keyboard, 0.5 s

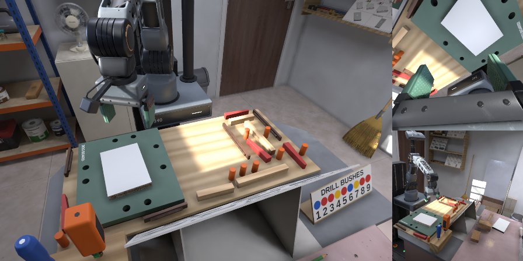R -158 325 449, 1 100 1, -98 0 19, 94. Base. Camera 1420, 1 63 78, 100 -1 0

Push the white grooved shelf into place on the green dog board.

> a67 f103 s51 e26
